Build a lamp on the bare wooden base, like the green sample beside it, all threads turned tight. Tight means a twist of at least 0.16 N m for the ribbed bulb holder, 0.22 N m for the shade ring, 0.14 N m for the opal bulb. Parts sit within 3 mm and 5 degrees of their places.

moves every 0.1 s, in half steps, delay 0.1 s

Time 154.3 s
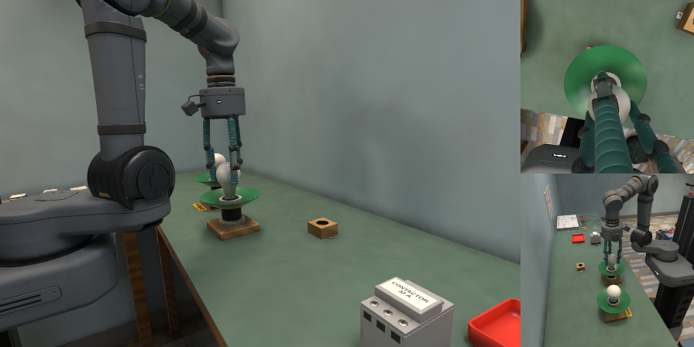C512 R478535424499600500597500476055e446450375

R500500500498610500500
R500500500500608500500
R500500500500608500500
R500500500500610500500
R500500500498608500500
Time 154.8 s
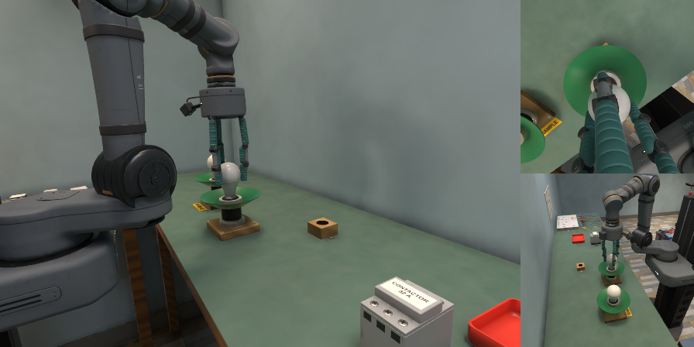C512 R478535424499600500519500402055e444450377

R500500500498608500500
R500500500500608500500
R500500500500608500500e490500506
R500500500498610500500
R500500500498608500500
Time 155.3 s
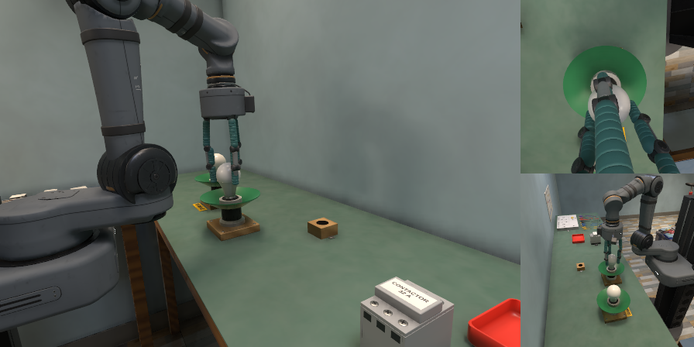C512 R478535424499600500434500425055e440450380

R500500500500608500500
R500500500500608500500
R500500500498608500500
R500500500498608500500
R500500500500608500500e486500513
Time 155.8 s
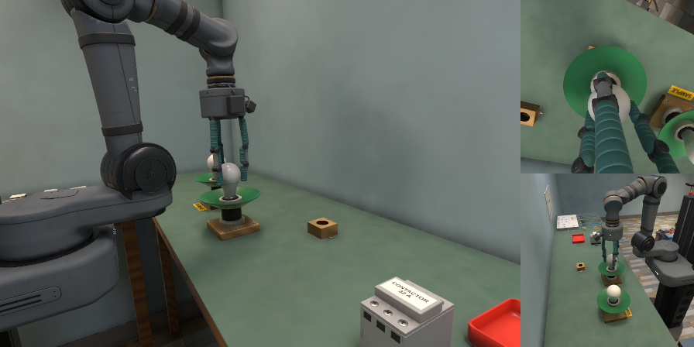C512 R478535424500600500404500527055e435451385

R500500500500600500500
R500500500498564500500
hold
R500498500500502500500
hold
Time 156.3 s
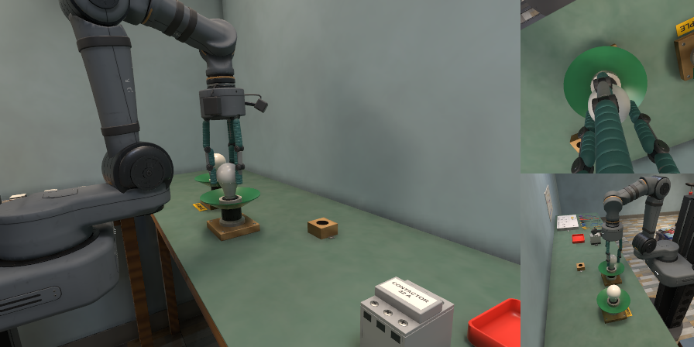C512 R478535424500600500428500569055e434451387

hold
hold
hold
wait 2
R500496500500500500508
hold
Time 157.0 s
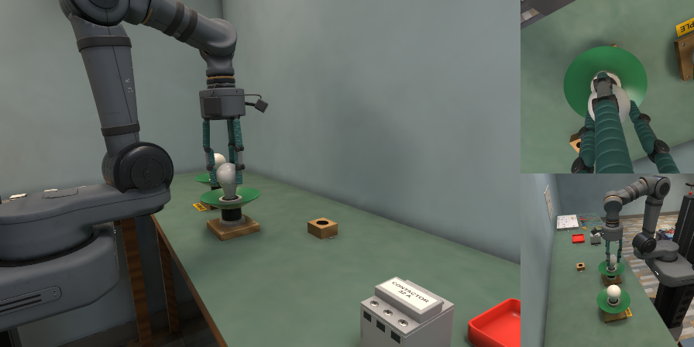C512 R478535424500600500428500569055e434451387

hold
R498500500
R500502500500476500500
R500502500500432500500
R500500500500402500500
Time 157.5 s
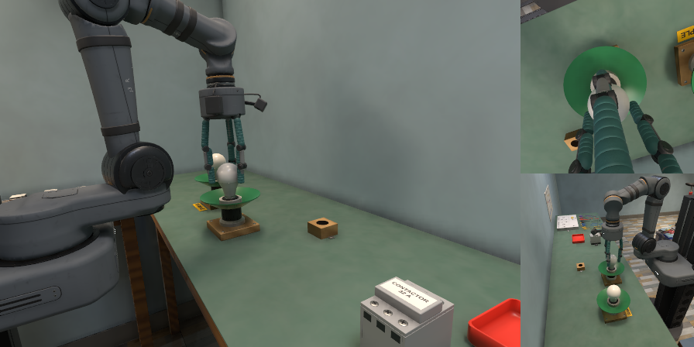C512 R478535424500600500414500550063e434450386

R500500500500394500500
R500500500500392502500
R500500500500392502500
R500500498500392500500
R500500498502392500500
